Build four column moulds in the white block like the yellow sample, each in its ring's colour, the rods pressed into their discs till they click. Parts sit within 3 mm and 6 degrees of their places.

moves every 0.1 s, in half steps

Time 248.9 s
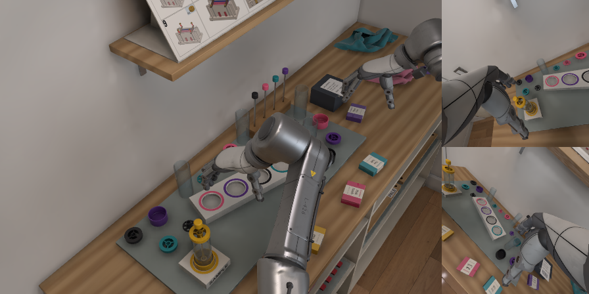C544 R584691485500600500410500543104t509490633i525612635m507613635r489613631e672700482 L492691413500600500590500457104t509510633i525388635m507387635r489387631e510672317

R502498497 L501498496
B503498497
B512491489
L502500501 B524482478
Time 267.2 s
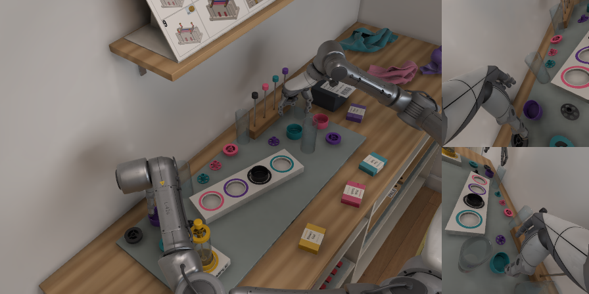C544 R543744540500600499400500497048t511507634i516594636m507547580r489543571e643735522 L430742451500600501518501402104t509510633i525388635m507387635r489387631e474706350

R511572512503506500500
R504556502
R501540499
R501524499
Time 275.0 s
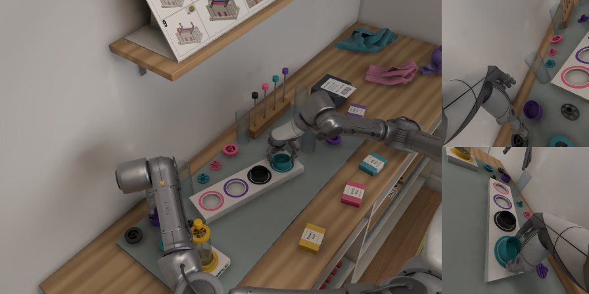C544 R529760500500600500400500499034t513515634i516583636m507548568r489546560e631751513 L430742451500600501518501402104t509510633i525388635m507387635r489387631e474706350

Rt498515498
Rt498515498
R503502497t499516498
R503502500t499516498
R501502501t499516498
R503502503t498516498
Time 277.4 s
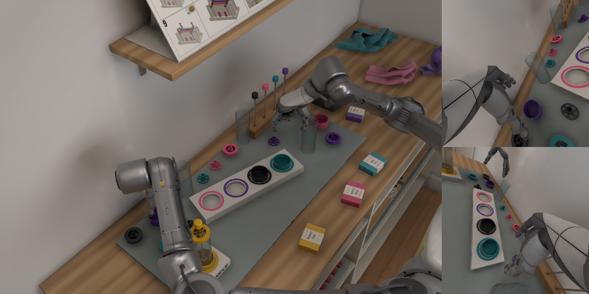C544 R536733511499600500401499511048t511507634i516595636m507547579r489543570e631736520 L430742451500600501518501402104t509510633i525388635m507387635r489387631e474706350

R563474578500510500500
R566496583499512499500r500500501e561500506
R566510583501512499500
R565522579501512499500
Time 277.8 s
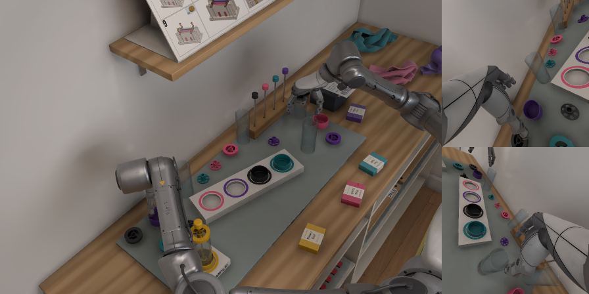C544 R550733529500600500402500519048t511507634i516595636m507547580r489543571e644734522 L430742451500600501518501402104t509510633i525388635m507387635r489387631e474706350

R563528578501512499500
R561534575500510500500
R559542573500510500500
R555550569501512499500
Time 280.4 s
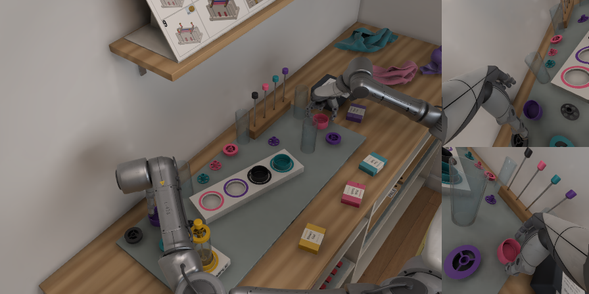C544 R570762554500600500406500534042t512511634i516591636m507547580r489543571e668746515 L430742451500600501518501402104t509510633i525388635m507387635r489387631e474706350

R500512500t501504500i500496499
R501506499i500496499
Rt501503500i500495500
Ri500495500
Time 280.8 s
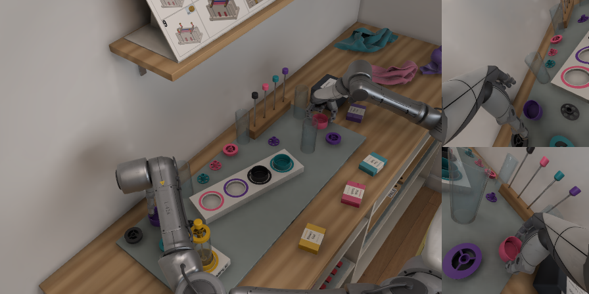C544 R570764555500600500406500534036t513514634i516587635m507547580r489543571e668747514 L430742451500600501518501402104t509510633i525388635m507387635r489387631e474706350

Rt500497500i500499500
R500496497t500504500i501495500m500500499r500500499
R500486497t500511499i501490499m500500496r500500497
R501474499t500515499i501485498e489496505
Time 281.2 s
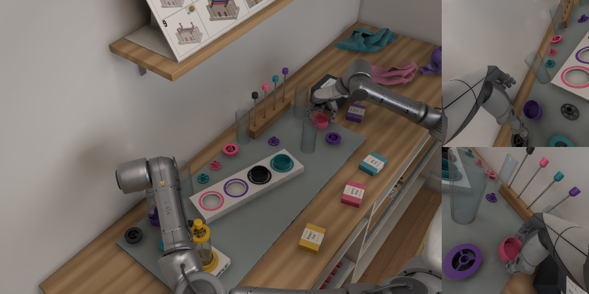C544 R570764555500600500406500534035t513514634i517584635m507547578r489543570e668746514 L430742451500600501518501402104t509510633i525388635m507387635r489387631e474706350

R501464499t500514499m500500497r500500497
R500460497t501516498i501484497m500500497r500500497
R500466497t501516498m500500497r500500497
R500478497t501516498i502484498m500500497r500500497
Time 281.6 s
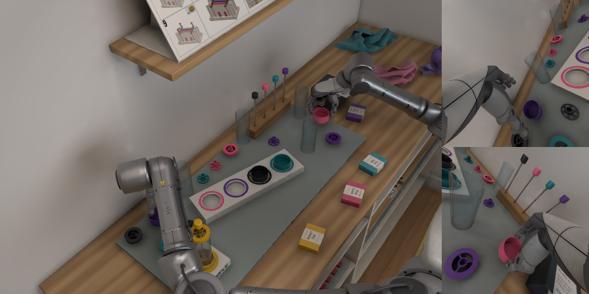C544 R570757555500600500406500534034t513515634i516583635m507547574r489543566e667744516 L430742451500600501518501402104t509510633i525388635m507387635r489387631e474706350

R500488497t501516498m500500497r500501497
Rt501516498m500500497r500501497
Rt501516498m500500497r500501497
Rt501516498m500500497
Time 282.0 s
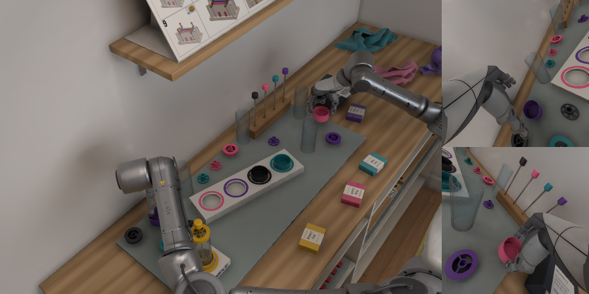C544 R570755555500600500406500534034t513515634i517583635m507547570r489544562e667743516 L430742451500600501518501402104t509510633i525388635m507387635r489387631e474706350

R501494499t501516498m500501498r500501498
R500480497t501516498
R499460496500496500500t501516498m500501499r500502499
R492438489500494500500t501516498
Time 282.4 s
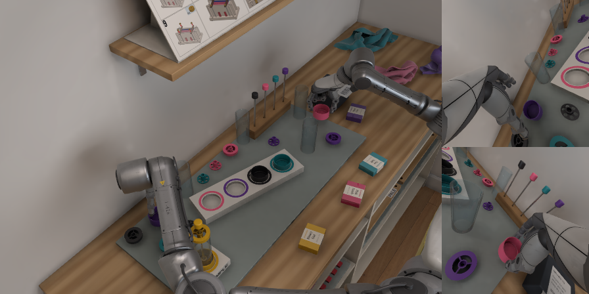C544 R570752554500600500406500533034t513515634i517583635m507548568r489546560e666741517 L430742451500600500518501402104t509510633i525388635m507387635r489387631e474706350

R483424483500492500500t501516498
R470420468500492500500t501516498
R454422455500490500500t501516498
R439434442500490500500t501516498
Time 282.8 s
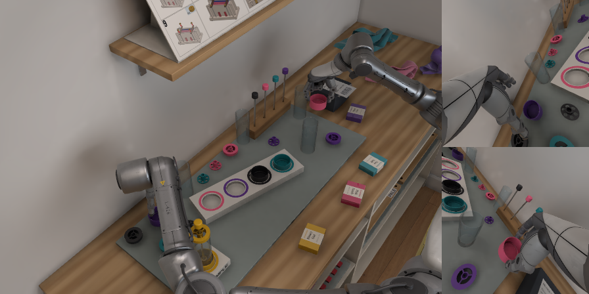C544 R563735549500600500404500527035t513515634i517583635m507549568r489547560e658733522 L430741451500600500518500402104t509510633i525388635m507387635r489387631e474706350

R431450433500490500500t501516498
R427468429500490500500t501516498
R424480426499490501500t501516498
R424492426499490501500t501516498
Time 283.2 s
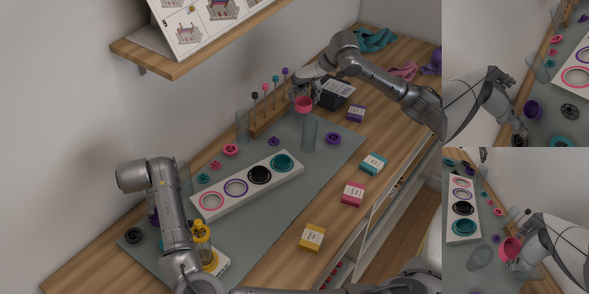C544 R547728534501600500402501520035t513515634i517583635m507549568r489547560e642729523 L430742451500600500518500402104t509510633i525388635m507387635r489387631e474706350

R424500426499490501500t501516498
R424504426501490501500t501516498
R424506426501490501500t501516498
R424508426499490501500t501516498e418510478
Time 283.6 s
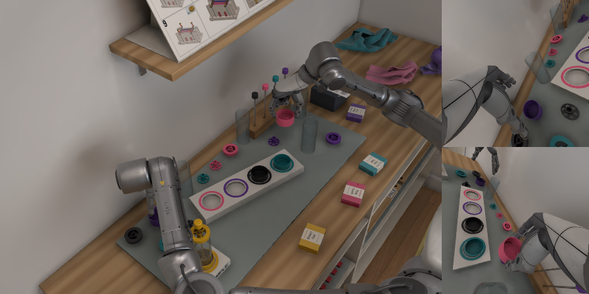C544 R530729518501600500401501512035t513515634i517583635m507549568r489547560e626729521 L430742451500600501518501402104t509510633i525388635m507387635r489387631e474706350

R424510426499490501500t501516498e420512474
R424510426500488503500t501516498e423510471
R425510428500490503500t501516498
R425510428501490501500t501516498
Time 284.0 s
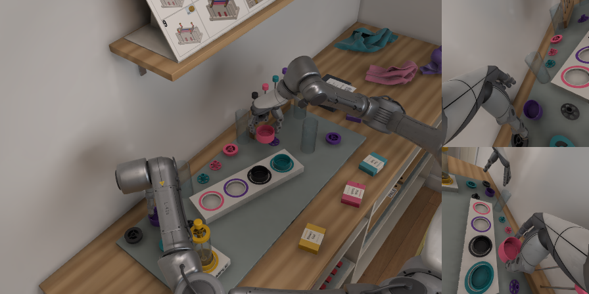C544 R513731502500600500400500504035t513515634i517583635m507549568r489547560e609731515 L430742451500600501518501402104t509510633i525388635m507387635r489387631e474706350

R425510428500490500500t502516498
R425512428499490501500t502516498
R425514428500490503500t502516498
R427516429500490503500t502516498
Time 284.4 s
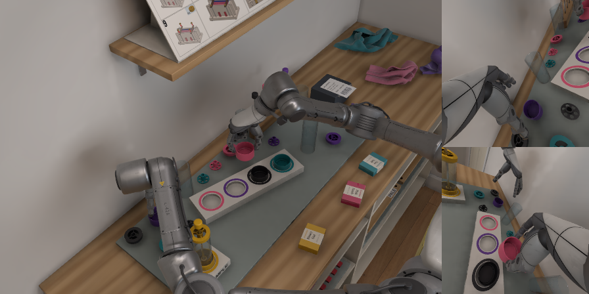C544 R496734487501600500400501496034t513515634i517583635m507549568r489547560e594730507 L430742451500600501518501402104t509510633i525388635m507387635r489387631e474706350

R428520431500490503500t502516498i501484497
R429528432501490501500t502516498
R431534433501490501500t502516498
R438540441500492503500
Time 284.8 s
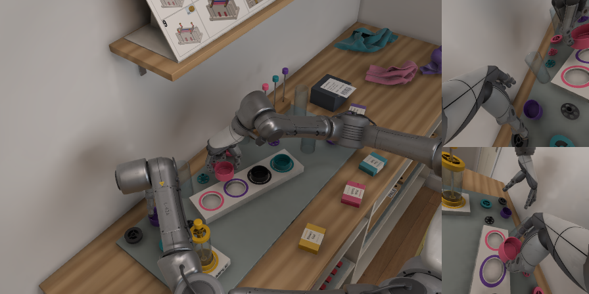C544 R480741471501600500401501489034t513515634i517583635m507549568r489547560e580729496 L430742451500600501518501402104t509510633i525388635m507387635r489387631e474706349

R447546451500492503500
R464550465500492503500
R481548480500494503500
R493540493
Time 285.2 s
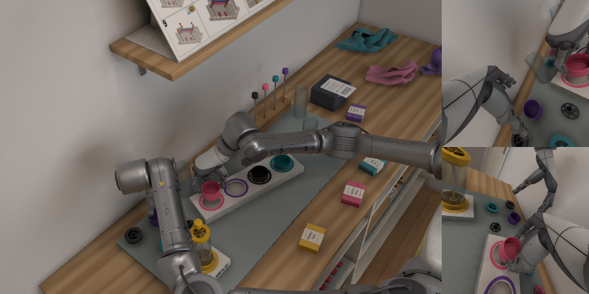C544 R471751463501600501401501483034t513515634i517583635m507549568r489547560e575733489 L430742451500600501518501402104t509510633i525388635m507387635r489387631e474706350

R499528499499498501500
R503516500
R503506500
R503500500
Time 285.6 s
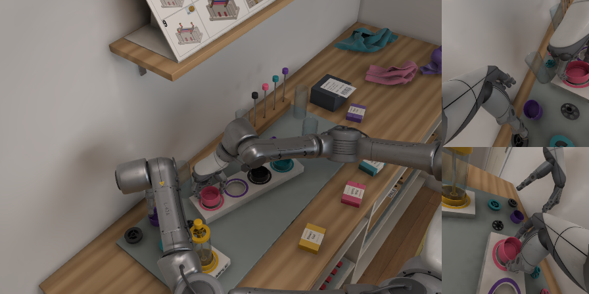C544 R470756463500600500402500482034t513515634i517583635m507549568r489547560e575735488 L430742451500600501518501402104t509510633i525388635m507387635r489387631e474706350

hold
hold
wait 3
R506498503
hold
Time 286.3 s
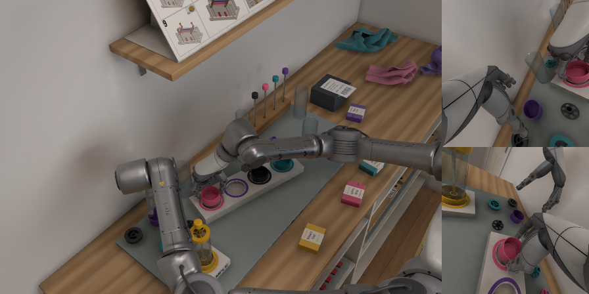C544 R470756463500600500402500482034t513515634i517583635m507549568r489547560e576735488 L430742451500600501518501402104t509510633i525388635m507387635r489387631e474706350

hold
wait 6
R503502500
R504508502
R504514502
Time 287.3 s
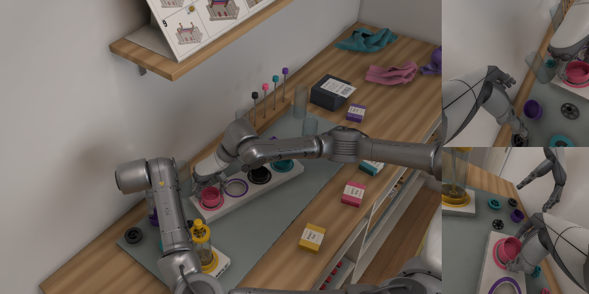C544 R471757463500600500402500482034t513515634i517583635m507549568r489547560e576736488 L430742451500600501518501402104t509510633i525388635m507387635r489387631e474706350

R503518500
R504516499
R504512499
R503508503
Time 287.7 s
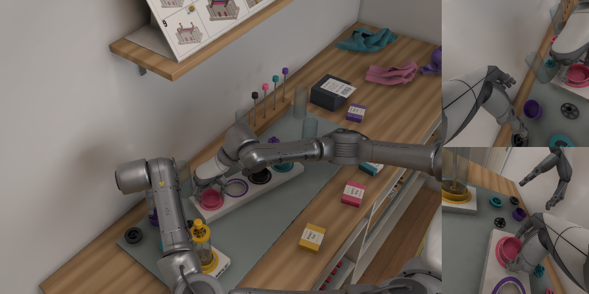C544 R471760463500600500402500482034t513515634i517583635m507549568r489547560e577738488 L430742451500600501518501402104t509510633i525388635m507387635r489387631e474706349

hold
hold
hold
hold
Li499500500m500507500r500502500
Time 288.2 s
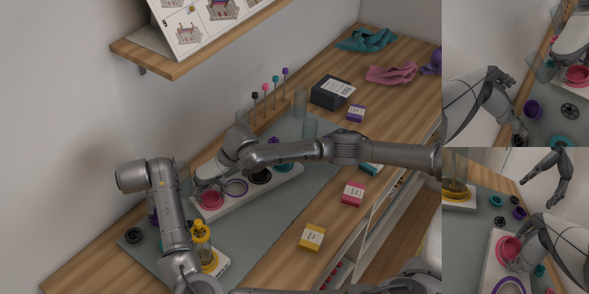C544 R471761463500600500402500482035t513515634i517583635m507549568r489547560e577738488 L430742451500600501518501402104t509510633i525388635m506388635r489387631e474706350

Li496500500m499528494r499521500
Li493500500m499554474r499555485
Li493500500m500554451r500562458
Lr501543444
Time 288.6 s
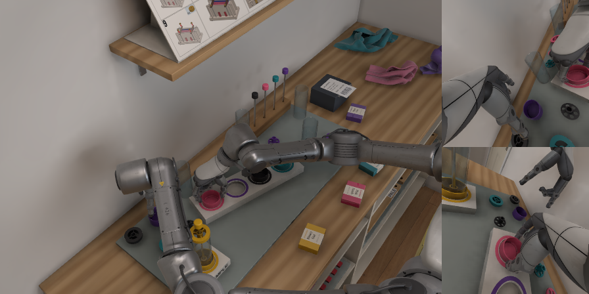C544 R471761463500600500402500482035t513515634i517583635m507549568r489547560e577738488 L430742451500600501518501402075t509510633i518389635m506449597r488451602e474706350

Lr502515458
Lm501502492
Lm501501494r500499494
hold
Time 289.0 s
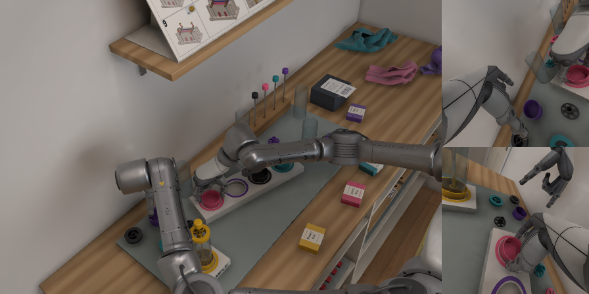C544 R471761463500600500402500482035t513515634i517583635m507549568r489547560e577738488 L430742451500600501518501402073t509510633i517388634m507453582r489457572e474706350

hold
hold
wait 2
Rt501510499i501490499 L504512502500506500500t501496501i500507502
R503500500t500502500i500498500 L504528502499510501500t501492501i500511502
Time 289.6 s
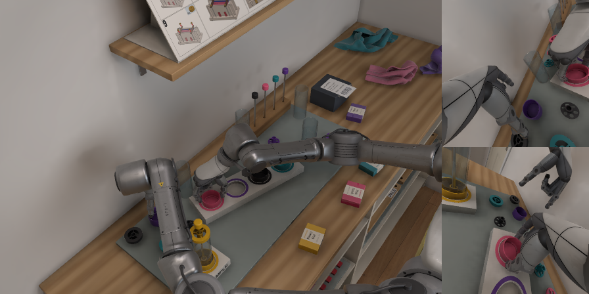C544 R471761463500600500402500482035t513515634i517583635m507549568r489547560e577738488 L430744451500600501515501401069t509508634i517392635m507453580r489456571e474706350

Rt500499500i500501500 L504542502499514501500t502490501i500513501
R503496500 L504550502499518499500t502490500i500511500
R503482500i500501500 L504548502499516499500t502491499i500502499
R506464503500502500500t500499500 L504540502500514500500t501497500i500502500
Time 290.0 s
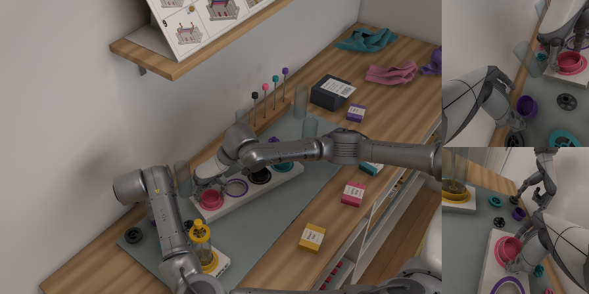C544 R470759463500600500402500482038t512513634i517585635m507549568r489547560e576737488 L430754452500600500504500400050t511495634i517403635m507453580r489456571e475711352

R514446514500506500500t499496500i500503500 L504530502501510501500t501497500i500502500
R523438530500510500500t499495500i500506500m500499505r500498504 L504520502t500496500i500505500e503506511
R533438552500514500500t500497500m500498508r500497507 L506510500t500486500i500513500m500500497r500500498
R541442569500518500500t500501500m500498508r500497507 L504502499t500499500i499500500m500499500r501500500
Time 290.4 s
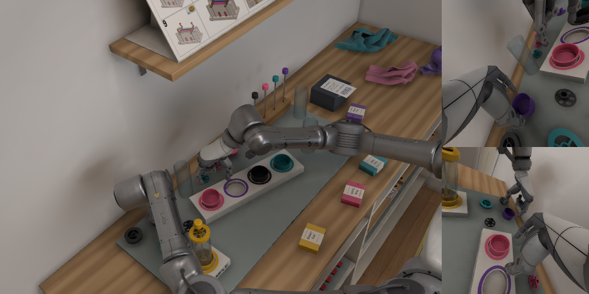C544 R476746472500600500400500491044t512509634i517591635m507547574r489544566e578732493 L430759452500600500501500400038t512487634i517412636m507453579r489456570e475713353

R548448576500518500500t500501500m500500506r500499506 Li500496500
R551454579500518500500t500501500m500500505r500500504 L503498500t499506500
R551458582500518500500r500500503
R551460582500518500500m500500502 Li500499500
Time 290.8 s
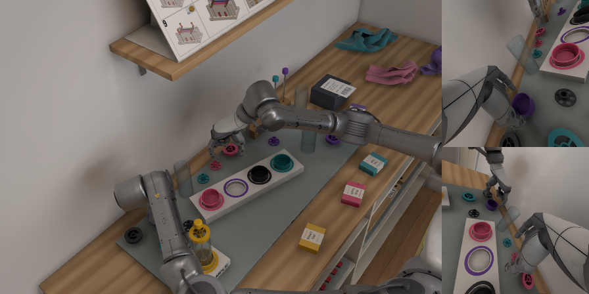C544 R486737489499600500400499505042t512510634i517591635m507547580r489543571e586729502 L430759452500600500501500400047t512492634i517406636m507452580r490456571e475713353

R551460582501518499500 Lt500501500
R551462582501518499500
R551464582500518500500
R552464583500518500500
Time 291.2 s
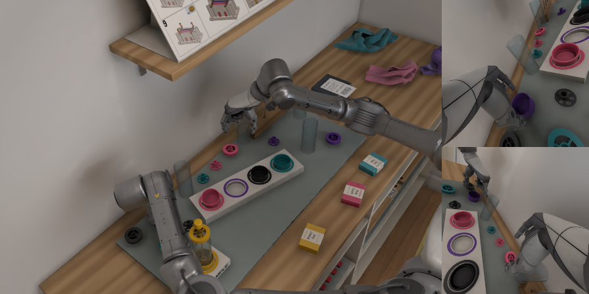C544 R496729507499600500402499518043t512510634i517591635m507547580r489543571e595726509 L430759452500600500501500400047t511493634i516405636m507452580r490456571e475713353

R549466580501516499500
R545470573500516497500
R540474562500514500500
R534478550500512500500
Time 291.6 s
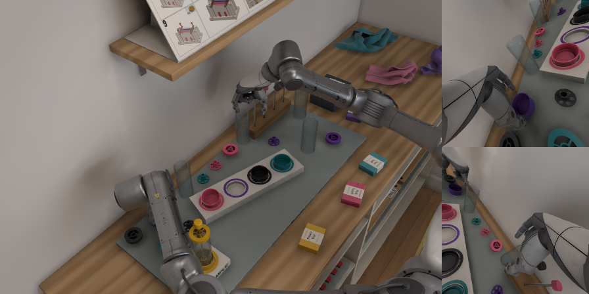C544 R505723522500600500404500529043t512510634i517591635m507547580r489543571e602722514 L430759452500600500501500400047t511493634i516405636m507452580r490456571e475713353

R526482539501508499500
R518486527501506499500
R510492513
hold
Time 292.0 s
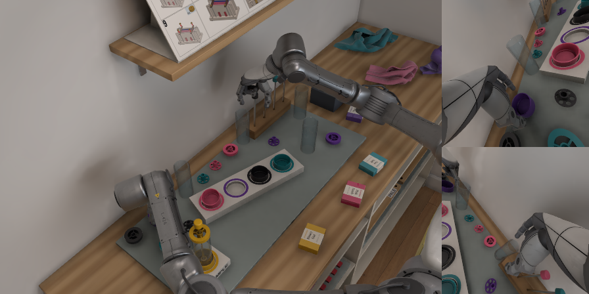C544 R508721527500600500406500533043t512510634i517591635m507547580r489543571e605720516 L430759452500600500501500400047t511493634i516405636m507452580r490456571e475713353

hold
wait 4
R502498496
hold
hold
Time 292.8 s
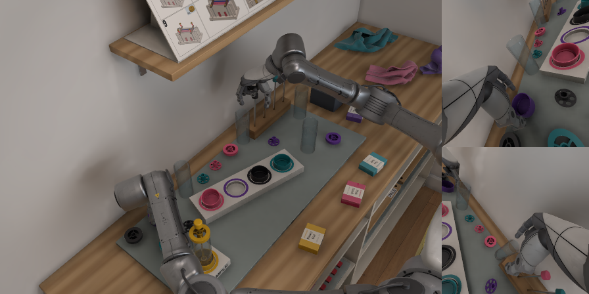C544 R508721527500600500406500533043t512510634i517591635m507547580r489543571e604720516 L430759452500600500501500400047t511493634i516405636m507452580r490456571e475713353

R503498500
L501504499t500499500i500503500
L499514499t501497500i500504500
L497522500i500504500
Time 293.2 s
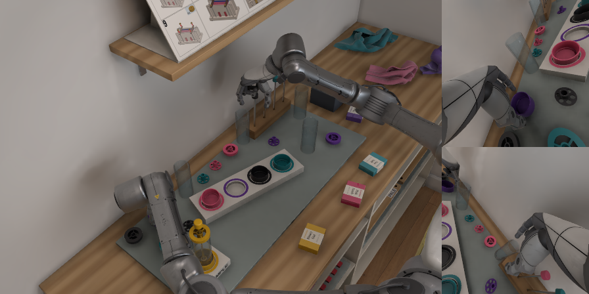C544 R508721527500600500406500533043t512510634i517591635m507547580r489543571e604720516 L430761452500600500501500400044t512491634i517408636m507452580r490456571e475714353

L500522500t501497500i500504500
L501518499t501497500i500504500
Li500505500
L503502500t501498500i500505500
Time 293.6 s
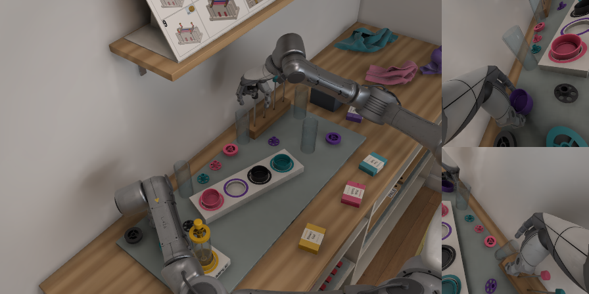C544 R508721527500600500406500533043t512510634i517591635m507547580r489543571e604720516 L429764452500600500501500400039t512488634i517414636m507452580r490456571e476716353

Lt501498500i500505500
Li500505500
Lt500502500i500502500
Lt500496500i500505499m500501499
Lt501489499i501511498m500500496r499500497
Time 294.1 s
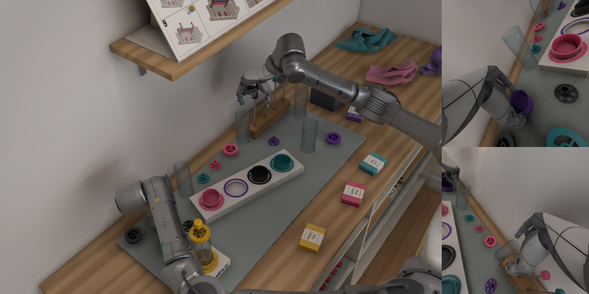C544 R508721527500600500406500533043t512510634i517591635m507547580r489543571e604720516 L429765452500600500501500400037t512488634i516418636m507453580r490456571e476716354

L503490497t501483498i501515497
L503480497t501484498m500500496r500500497
L504468499t501483498i502516497m500500497r500500497
L503462500t501483498m500500497r500500497
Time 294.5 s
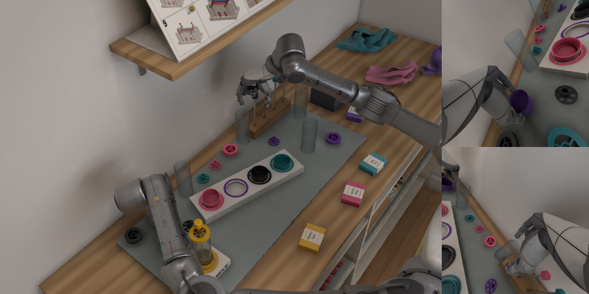C544 R508721527500600500406500533043t512510634i517591635m507547580r489543571e604720516 L429761452500600500501500400034t513486634i516419635m507453575r489456567e476715353

L501464499t501483498m500500497r500500497
L503472497t501483498m500500497r500499497
L503482500t501484498m500500497r500499497
Lt501484498m500500497r500499497
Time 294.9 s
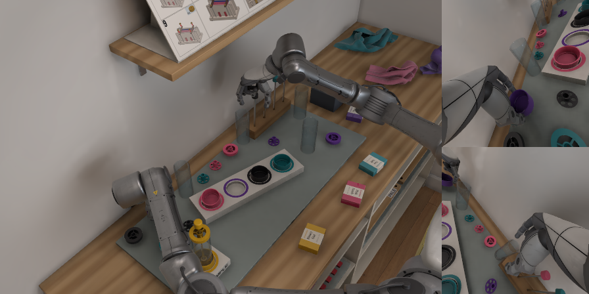C544 R508721527500600500406500533043t512510634i517591635m507547580r489543571e604720516 L429755452500600500501500400034t513486634i517419635m507452571r489455563e475712354

Lt501484498m500500497
L503498497t501484498m500499498r500499498
Lt501484498m500499498
L511496497t501484498r500499499
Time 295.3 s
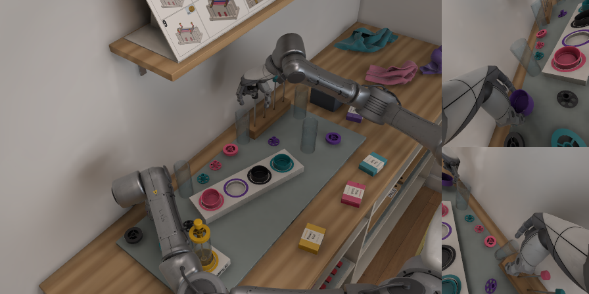C544 R508721527500600500406500533043t512510634i517591635m507547580r489543571e604720516 L429755452500600500501500400034t513486634i517419635m507452568r489454560e475712354

L528494498t501484498
L548490501t501484498
L566486503t501484498
L581484506t501484498
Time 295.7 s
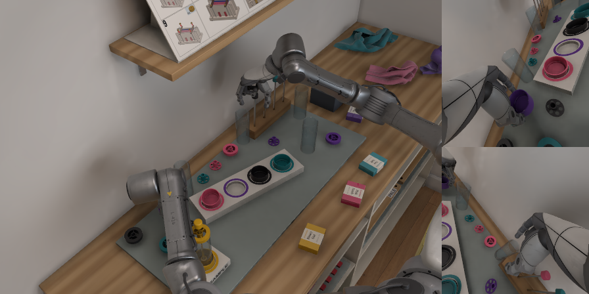C544 R508721527500600500406500533043t512510634i517591635m507547580r489543571e604720516 L440753452499600500501500400034t513486634i517419635m507452567r489454560e475712348

L592484509t501484498e498494483
Re501496501 L599482513t501484498
L600480518t501484498
L597480526499502499500t501484498
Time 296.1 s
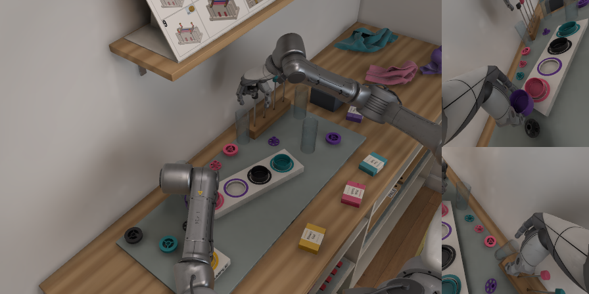C544 R508721527500600500406500533043t512510634i517591635m507547580r489543571e605720516 L461750456499600500501500400034t513486634i517419635m507452567r489454560e474711344

L594480535t501484498
L590482544t501484498
L584484556t501484498
L577490560t501484498
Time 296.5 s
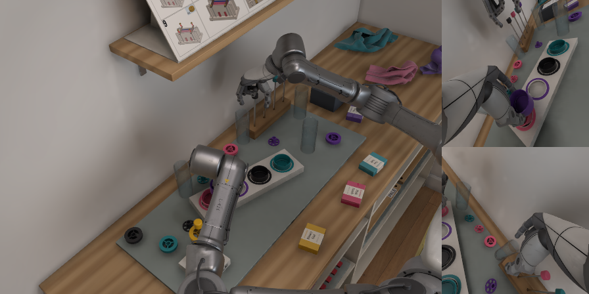C544 R508721527500600500406500533043t512510634i517591635m507547580r489543571e605720516 L479747467500600499500499400034t513486634i517419635m507452567r489454560e475711353

L568502557t501484498
L554516545t501484498
L536530529t501484498
L521534516t501484498
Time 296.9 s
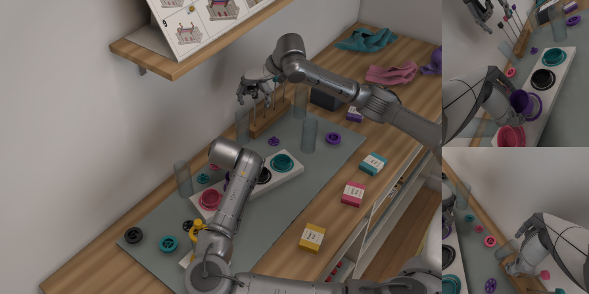C544 R508721527500600500406500533043t512510634i517591635m507547580r489543571e605720516 L489751476500600499500499400034t513486634i517419635m507452567r489454560e477714364

L508530506t501484498
L503520500t501484498
L500510497t501484498
Lt501484498
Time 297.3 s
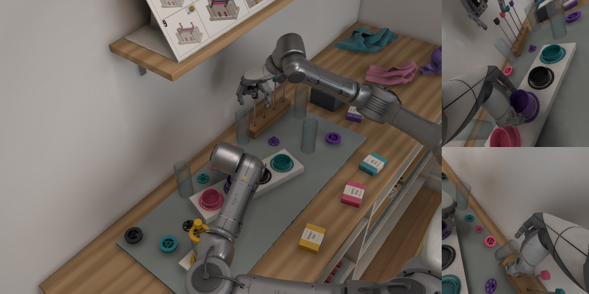C544 R508721527500600500406500533043t512510634i517591635m507547580r489543571e605720516 L490756476500600499500499400034t513486634i517419635m507452567r489454560e478717364

Lt501484498
Lt501484498
Lt501484498
Lt501484498
L501500499t501484498
L501506499t501484498
L501512499t501484498e501504501
L501518499t501484498e501504501
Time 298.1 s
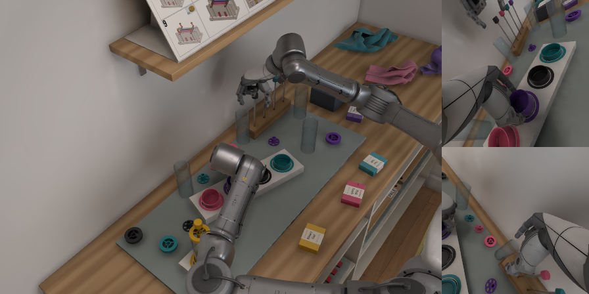C544 R508721527500600500406500533043t512510634i517591635m507547580r489543571e605720516 L490757476500600499500499400034t513486634i517419635m507452567r489454560e478718364

L501518499t501484498e503510503
L501516499t501484498
L501508499t501484498
Lt501484498
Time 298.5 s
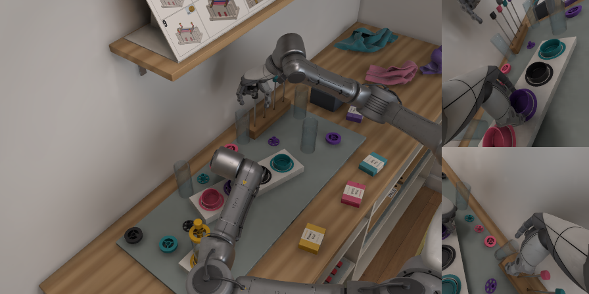C544 R508721527500600500406500533043t512510634i517591635m507547580r489543571e605719516 L490761476500600499500499400034t513486634i517419635m507452567r489454560e478719364

Lt501484498
Lt501484498
Lt501484498
Lt500492499i500508499
L500500497t500499500i500501500
Lt500501500i500499500
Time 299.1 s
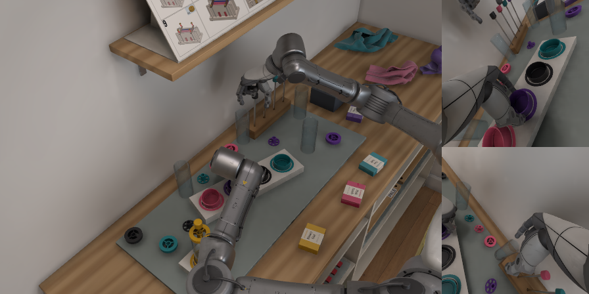C544 R508721527500600500406500533043t512510634i517591635m507547580r489543571e605719516 L490761476500600499500499400036t512487634i517418635m507452567r489454560e478720364

hold
L501490499t500501500i500499500
L501478499
L503470497t499505500i500495500m500500501r500500501
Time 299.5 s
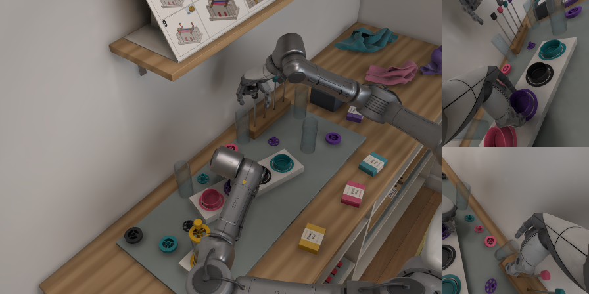C544 R508721527500600500406500533043t512510634i517591635m507547580r489543571e605719516 L490759476500600500500500400038t512488634i517416635m507452567r489454560e478719364

L503470497t499506500i500491500m500501506r500502505
L501478499t500504500m500502508r500503507
L501488499t500500499m500502508r500503507
Lt500498500m500500506r500501506
